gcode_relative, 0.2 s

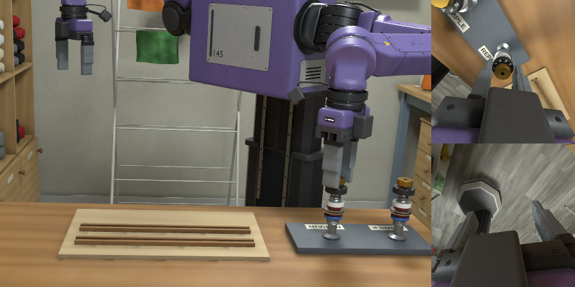R 362 -340 219, 0 0 -100, 0 -100 0, 94. L 365 443 125, 0 0 -100, 100 4 0, 36. Base. Camera 1221 926 420, -72 -65 -25, -68 73 5

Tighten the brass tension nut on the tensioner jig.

T2 G91 G1 X0.7 Y-0.3 Z-0.5 A0.0 B0.1 C2.5 S36.2
